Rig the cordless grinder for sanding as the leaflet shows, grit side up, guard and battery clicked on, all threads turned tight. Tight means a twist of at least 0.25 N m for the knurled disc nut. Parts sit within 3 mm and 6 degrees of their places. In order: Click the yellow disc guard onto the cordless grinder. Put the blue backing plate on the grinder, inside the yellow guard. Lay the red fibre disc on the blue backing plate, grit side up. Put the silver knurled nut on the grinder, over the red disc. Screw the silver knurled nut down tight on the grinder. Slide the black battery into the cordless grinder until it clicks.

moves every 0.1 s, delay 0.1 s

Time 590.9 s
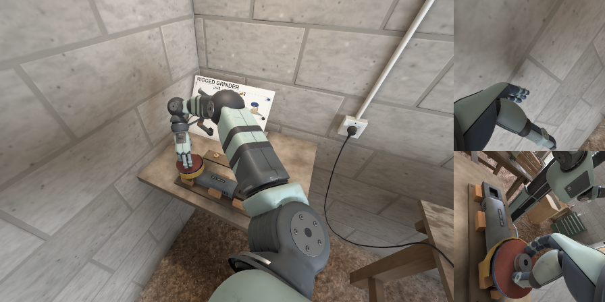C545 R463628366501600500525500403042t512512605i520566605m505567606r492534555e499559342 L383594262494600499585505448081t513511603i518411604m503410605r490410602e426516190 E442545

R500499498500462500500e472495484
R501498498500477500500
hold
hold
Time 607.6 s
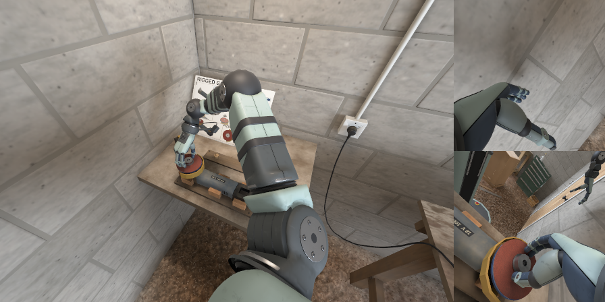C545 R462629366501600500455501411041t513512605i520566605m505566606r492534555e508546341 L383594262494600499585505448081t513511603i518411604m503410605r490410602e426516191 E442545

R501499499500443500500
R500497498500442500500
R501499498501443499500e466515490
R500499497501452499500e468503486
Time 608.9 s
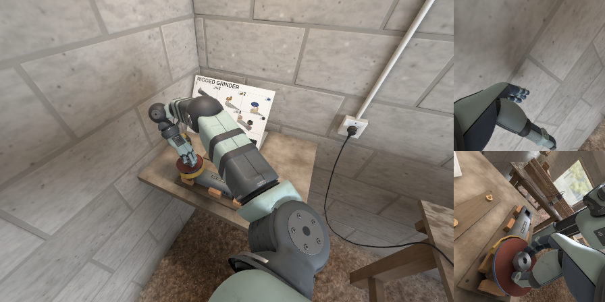C545 R462628366501600501573500432041t513512605i520566605m505566606r492534555e488559337 L383594263494600499585505448081t513511603i518411604m503410605r490410602e426516191 E442545

Rt500501500i500499500m500498500
Rt500505500i500496500m500495500
Ri500495500m500495500
Rt500505500m500494500
Rt500504500i500496500m500494500
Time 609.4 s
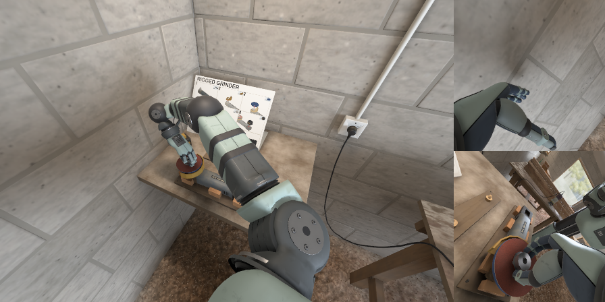C545 R462628366501600501573500431033t513516605i520562605m505561606r492534555e488558337 L383594262494600499585505448081t513511603i518411604m503410605r490410602e426516191 E442545

Rt500504500i500496500m500494500
Rt500504500i500496500m500500499
Rt500501500i500501500m500498499
Rt500506499i500499500m500496499
Rt500510497i499496499m500493498r500500498
Rt500512497i499494499m500492498
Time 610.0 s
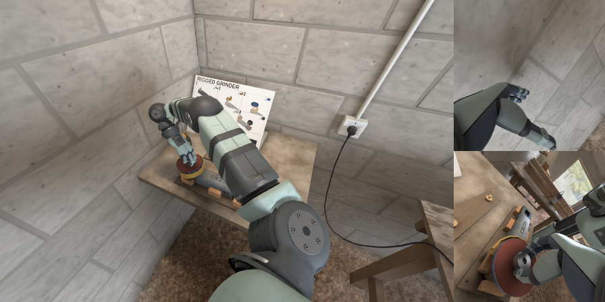C545 R462628366501600501573500431028t513519605i520560605m505559606r492534555e488558337 L383594263494600499585505448081t513511603i518411604m503410605r490410602e426516191 E442545

R501500498500510500500r500500497
R502500498500522500500t500509498i500496499
R502500499500538501500t501510498r500500498
R502500499501552501500t501513497i499496499m500492497r500500498
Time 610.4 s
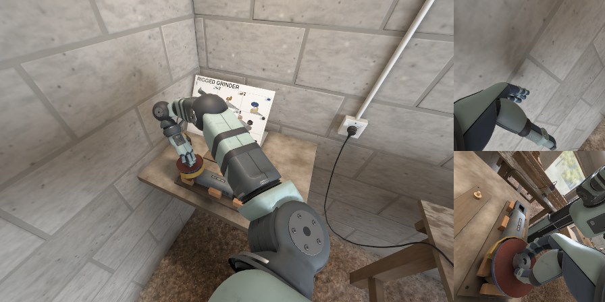C545 R463628366501600500557499418026t512519604i520558605m505558606r492534552e490558339 L383594263494600499585505448081t513511603i518411604m503410605r490410602e426516191 E442545

R502499498501559500500t502514497i499496499m500491497r500500498
R502499498500561500500t503515496i499495499r500500498
R502499498500562500500r500500498
R502499498500562500500r500501498
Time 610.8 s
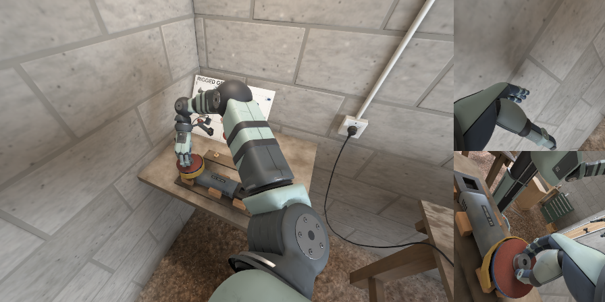C545 R463628366501600500477500403026t511519604i520557605m506558606r492534550e504551342 L383594262494600499585505448081t513511603i518411604m503410605r490410602e426516190 E442545

R502499497500561500500t504515497
R502499497500561500500e533467487
R502499497500562500500
R502499497500562500500t506515496r500501499
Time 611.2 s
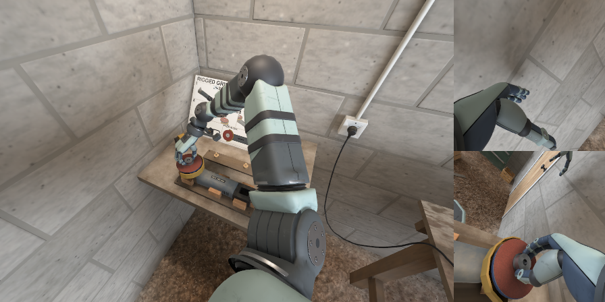C545 R463629366501600500411500455026t511519604i520557605m505559606r492535548e518538338 L383594262494600499585505448081t513511603i518411604m503410605r490410602e426516190 E442545

R502499496500561499500
R502500496500561499500
R502500496500559500500
R502500495500555500500
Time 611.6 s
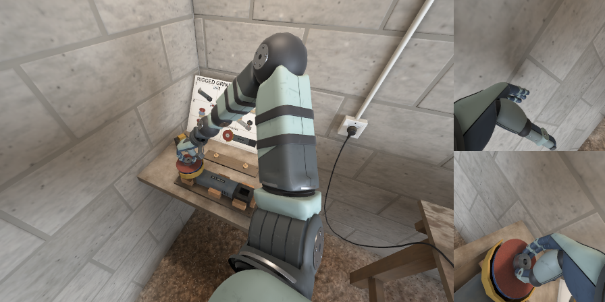C545 R463629366501600500408501540026t512520604i520558605m505560606r492536547e523528331 L383594262494600499585505448081t513511603i518411604m503410605r490410602e425516190 E442545

R501500496500553500500
R501500496499552500500
R501500496499552500500t503512497i499493498m499488496
R500500496500554499500m499489497
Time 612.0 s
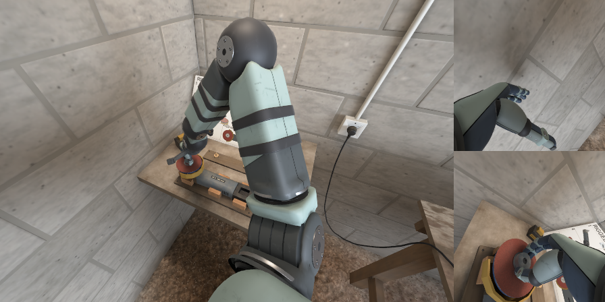C545 R463629366500600500461500592026t514521604i520559605m505560606r492536547e508522322 L383594262494600499585505448081t513511603i518411604m503410605r490410602e426516191 E442545

R500500496500557499500
R500500497500560500500
R500500497500561501500
R500500498500561500500
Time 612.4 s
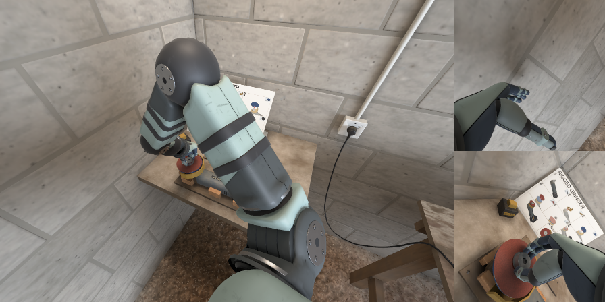C545 R463628366500600501541499591026t515521604i520559605m505559606r492536547e487526314 L383594263494600499585505448081t513511603i518411604m503410605r490410602e426516191 E442545

R500500498500561500500
R500499498500561500500t500513497i499494499
R501499499500561500500
R501499499500561500500
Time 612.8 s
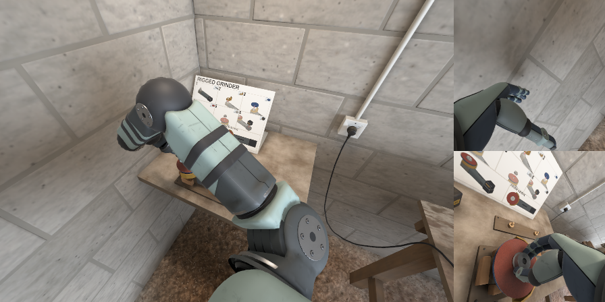C545 R463628366501600501596499526026t515520604i520558605m505558606r492536547e475540316 L383594263494600499585505448081t513511603i518411604m503410605r490410602e426516191 E442545

R500499498500559501500
R500499498501548501500
R500499499500534501500
R501499499500519501500
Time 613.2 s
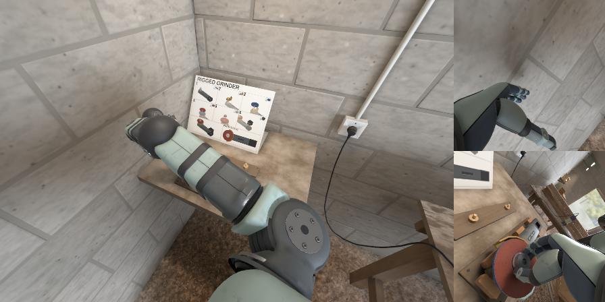C545 R462629366501600501588500452026t514520604i520558605m505558606r492536547e467560319 L383594262494600499585505448081t513511603i518411604m503410605r490410602e426516191 E442545

Rt500513497i500496499
Rt500510498i500497499m500492497
Rt501511498i500496499
Rt500509498i500497499m500493497
R501500498500497500500t500503500i500499500m500498500
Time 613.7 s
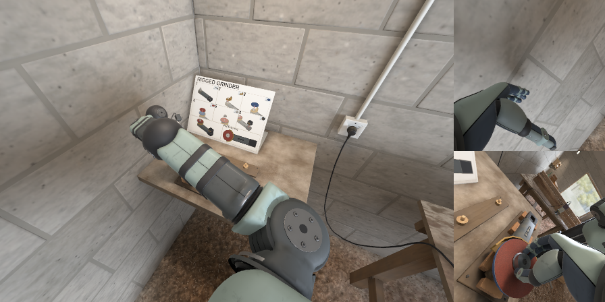C545 R462629366500600501582500443026t513519604i520558605m505559606r492536547e468562321 L383594263494600499585505448081t513511603i518411604m503410605r490410602e426516191 E442545

R501500498500492500500t500499500i499500500m500501500
R501500498500478500500i500501500
R501500499500463500500i500501500m500502500e502474491
R502500499500454500500t500499500i500501500
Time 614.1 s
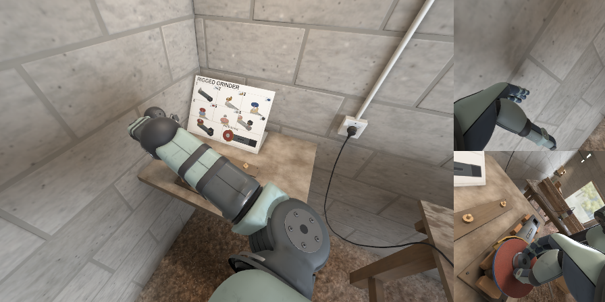C545 R462629366500600500590500455028t514518605i520559605m504559606r492536547e467560319 L383594263494600499585505448081t513511603i518411604m503410605r490410602e426516191 E442545

R501499498500453500500t500497500i500503500m500504500
R501499499501453500500t499494500i500507500m500508500r500499502
R501499499501454500500i500507500m500506500r500499504e516465492
R500499499500462500500t499497500i500503500r500499504
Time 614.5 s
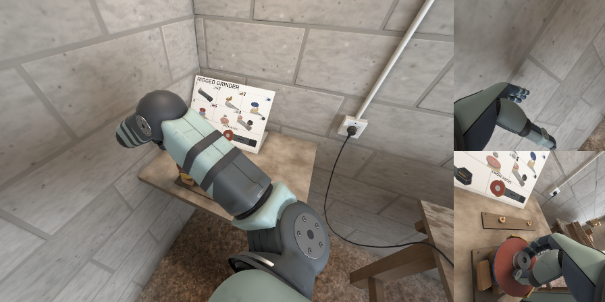C545 R463629366501600500598499521035t513515605i520563605m505564606r492536548e473544317 L383594263494600499585505448081t513511603i518411604m503410605r490410602e426516191 E442545

R501499499500473500500m501500499r500499505
R501500499500486500500r500499504
R501500499500495500500r500499503
Rr500500502
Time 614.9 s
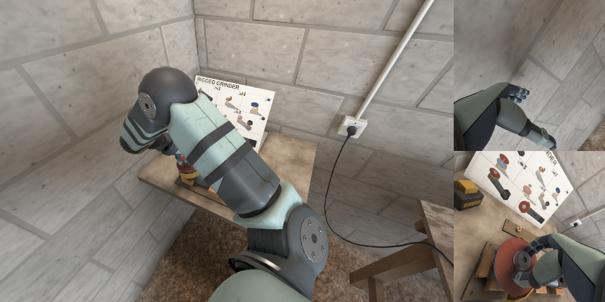C545 R463629366501600500581499558042t513512605i520566605m505566605r492534553e477535315 L383594263494600499585505448081t513511603i518411604m503410605r490410602e426516191 E442545

hold
hold
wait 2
R501499500
R501499501
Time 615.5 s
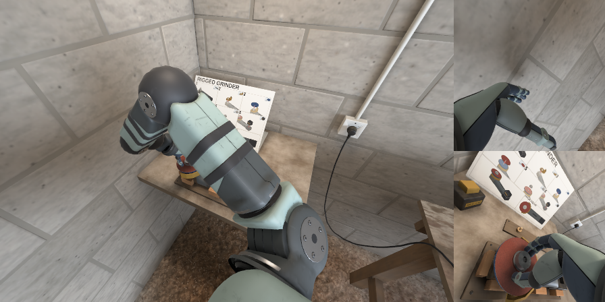C545 R463629365501600500581499559042t512512605i520566605m505566605r492534555e478535315 L383594263494600499585505448081t513511603i518411604m503410605r490410602e426516191 E442545

hold
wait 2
Rt500504500i500497500m500497500
Rt500505500i500495500m500495500
R501500499t500505500i500495500
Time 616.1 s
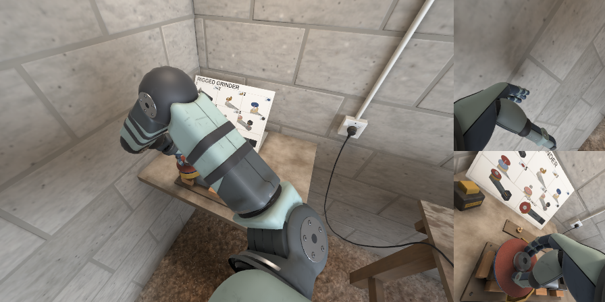C545 R463629366501600500581499559040t512513605i520566605m505566605r492534555e478535315 L383594263494600499585505448081t513511603i518411604m503410605r490410602e426516191 E442545

Rt500505500i500495500m500495500
Rt500505500i500495500m500495500
Rt500504500i500501500
Rt500501500i500499500m500499500
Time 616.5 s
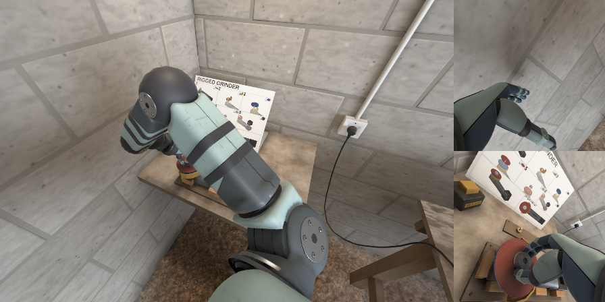C545 R463629366501600500581499559029t513518605i520560605m505560605r492534555e477535315 L383594263494600499585505448081t513511603i518411604m503410605r490410602e426516191 E442545

Rt501506498i499497499m500498499r500500499
Rt501509498i499495499m500496499r500500497
Rt501511498i499494499m500494498
R501499499500506501500t501511498i499494499m500493498
R501499500500518501500t501512497i499493499r500500498
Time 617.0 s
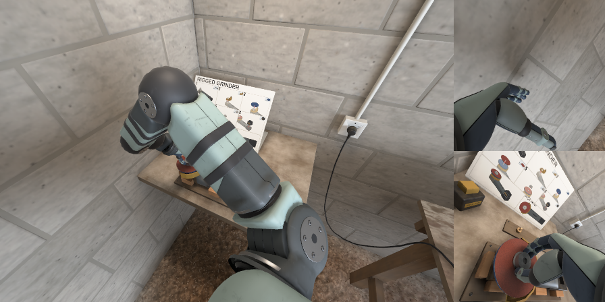C545 R463629366501600500581499558027t513520604i520560605m506560605r492534553e477535315 L383594263494600499585505448081t513511603i518411604m503410605r490410602e426516191 E442545

R501500501500533501500t501513497i499492499m499491498r500500498
R501499501500547500500t502514497r500500498
R502500500500556500500
R501500499500560500500t504515496i500495498r500500498e478553505
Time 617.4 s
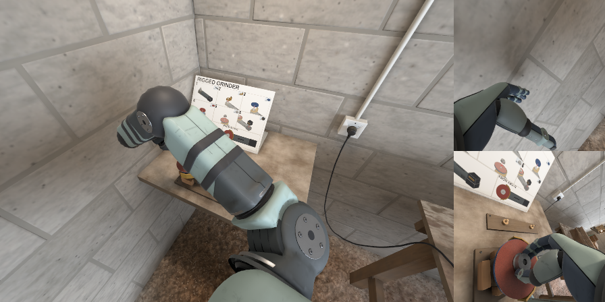C545 R463629366500600500600500509026t510520605i520557605m505559605r492534550e473544317 L383594263494600499585505448081t513511603i518411604m503410605r490410602e426516191 E442545

R500500499500553501500
R500500498500541501500
R501500498500526501500t506514497i499495499m499491497r500501498
R501500497500513500500t507514497m499489496
